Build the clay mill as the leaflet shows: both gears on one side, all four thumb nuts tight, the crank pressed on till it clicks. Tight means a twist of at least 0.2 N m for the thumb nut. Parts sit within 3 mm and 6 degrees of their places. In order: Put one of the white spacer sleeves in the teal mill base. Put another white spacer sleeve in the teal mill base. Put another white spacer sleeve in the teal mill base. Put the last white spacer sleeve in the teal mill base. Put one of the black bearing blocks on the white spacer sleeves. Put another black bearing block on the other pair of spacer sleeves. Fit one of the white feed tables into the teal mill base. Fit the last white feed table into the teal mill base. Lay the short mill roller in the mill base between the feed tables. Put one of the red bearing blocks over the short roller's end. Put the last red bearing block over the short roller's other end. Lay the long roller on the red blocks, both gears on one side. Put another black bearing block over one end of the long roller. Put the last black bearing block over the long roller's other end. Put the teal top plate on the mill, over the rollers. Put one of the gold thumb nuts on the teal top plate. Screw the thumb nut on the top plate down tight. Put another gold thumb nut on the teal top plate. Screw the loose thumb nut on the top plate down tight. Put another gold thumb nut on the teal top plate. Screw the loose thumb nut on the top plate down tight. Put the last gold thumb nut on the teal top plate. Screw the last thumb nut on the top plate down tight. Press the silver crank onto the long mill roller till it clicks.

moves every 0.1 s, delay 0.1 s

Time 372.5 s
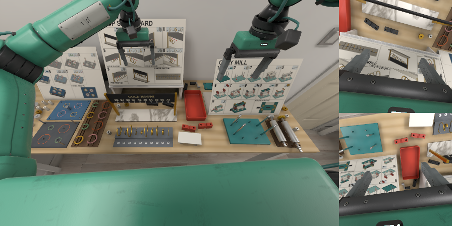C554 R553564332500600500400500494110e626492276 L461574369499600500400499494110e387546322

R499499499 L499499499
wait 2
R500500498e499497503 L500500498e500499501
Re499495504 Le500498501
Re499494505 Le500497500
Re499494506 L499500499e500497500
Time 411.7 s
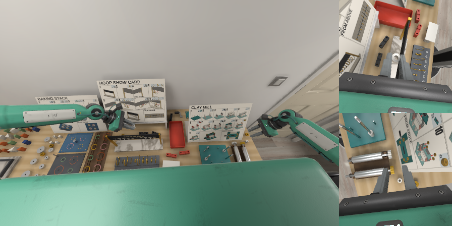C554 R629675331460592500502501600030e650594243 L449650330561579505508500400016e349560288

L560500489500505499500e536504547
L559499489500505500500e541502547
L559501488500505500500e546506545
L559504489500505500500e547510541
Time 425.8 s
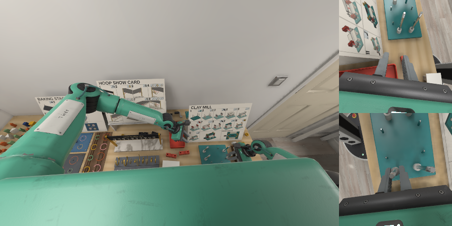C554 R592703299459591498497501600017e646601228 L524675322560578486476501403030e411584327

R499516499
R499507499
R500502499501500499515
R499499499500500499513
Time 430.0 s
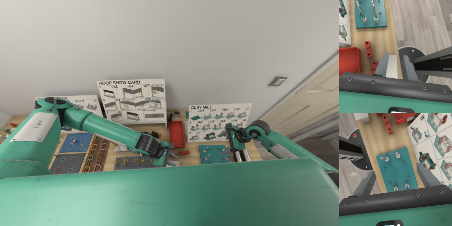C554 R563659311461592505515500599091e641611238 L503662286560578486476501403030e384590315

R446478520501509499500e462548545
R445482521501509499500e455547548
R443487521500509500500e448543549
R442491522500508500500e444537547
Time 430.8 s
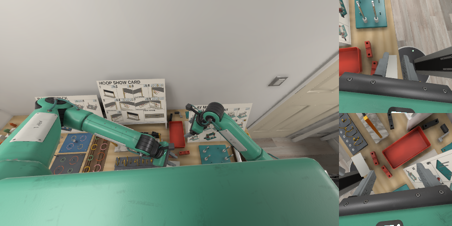C554 R513650331466593515541501591091e600641275 L503662286560578486476501403030e385590314

R444498522500509499500e461493549
R444500522500509500500e461490546
R443504521500509501500e457492538
R446511520499509501500e461490532
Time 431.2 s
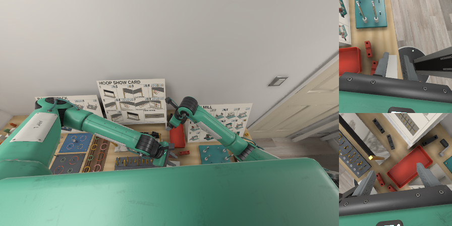C554 R489651341469593519553500585091e582638294 L503662286560578486476501403030e385590314

R456526516497509502500e469497516
R469542512496509503500
R484554505494507505500
R495557500494506506500
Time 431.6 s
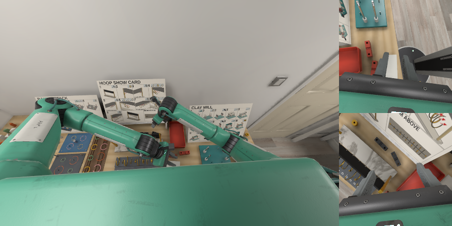C554 R475663346469593518562505578091e572639296 L503662286561578486476501403030e385590314

R501550498495505505500
R503537498497504503500
R502520499498502502500
hold
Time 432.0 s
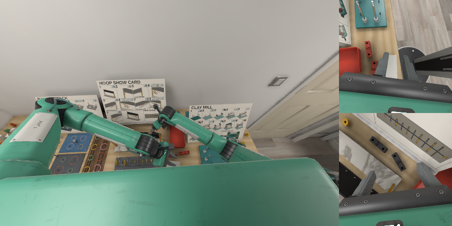C554 R474680347465592515566513574090e572642292 L503662286560578486476501403030e385590315

hold
hold
R501524499496500501461
R500539499
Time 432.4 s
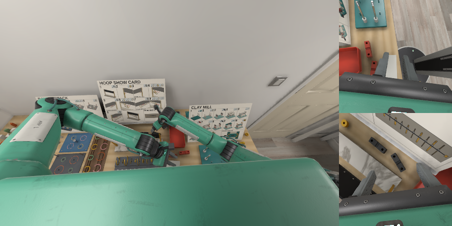C554 R474681348466592518567511573079e572642292 L503662287560578486476501403030e385590315

R496554494493499502500
R498501502500500500504 B500500500
R497501502 B500500500
hold
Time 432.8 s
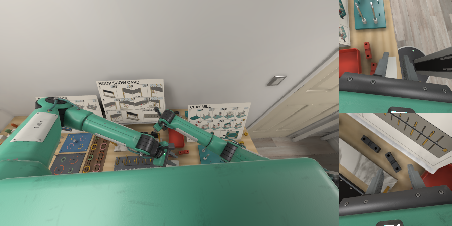C554 R474689348467593518567510573063e571643291 L502662287560578486476501403030e384590315

hold
hold
R503484507505499501489
hold
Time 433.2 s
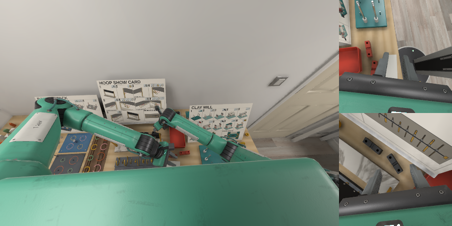C554 R475684348466593517568511572062e572642292 L503662286560578486476501403030e385590315

R502492508
hold
R501495504
R503486504
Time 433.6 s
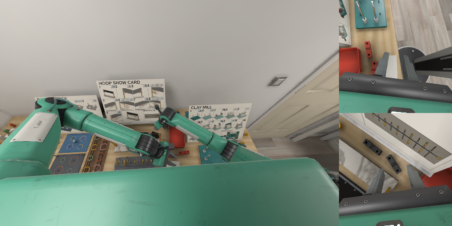C554 R475683349467592519568510572050e573642292 L503662286560578486476501403030e385590315

R504474503503500500500
R506463503
R507463497
R507465497e502494507
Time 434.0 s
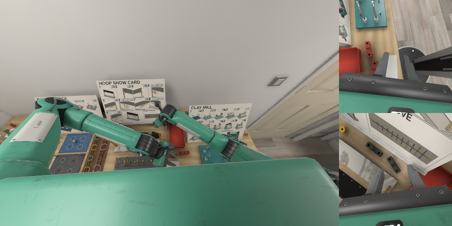C554 R477672350467592521568509572051e575640294 L503662286561578486476501403030e385590314

R505471497
R502483498
R501493499
hold
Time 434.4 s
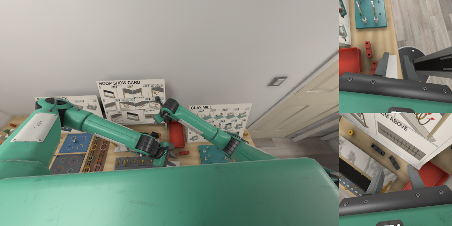C554 R478663349467592521568508573051e575639296 L503663286561578486476501403030e385591314

hold
hold
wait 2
R501500499
hold
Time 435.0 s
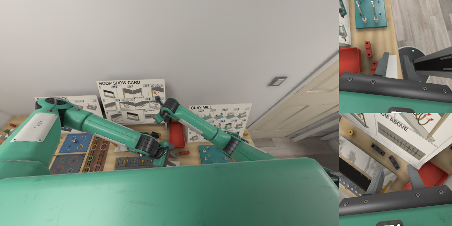C554 R478663349467592521568508573051e575639296 L503663286561578486476501403030e385591314

hold
hold
Re503496505
Re512485517
R501499499e519474528
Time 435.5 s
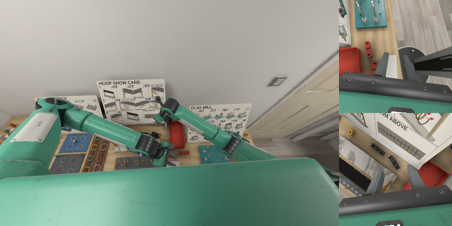C554 R478663349467592521568508573051e577636299 L503663286561578486476501403030e385591314

Re521468532
Re518466531
Re515465530
Re512463529
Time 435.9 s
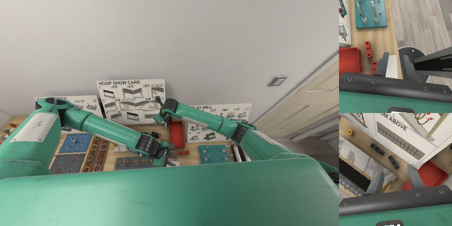C554 R478663349467592521568508573051e585622311 L503663286560578486476501403030e385590314

R501499498e509462527
Re506461526
Re503461525
R501499499e500460524
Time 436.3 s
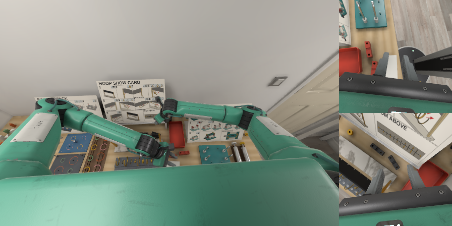C554 R478663349466592522568508573051e588606322 L503663286560578486476501403030e385591314

Re498459522
Re495458521
Re492459519
Re493473512
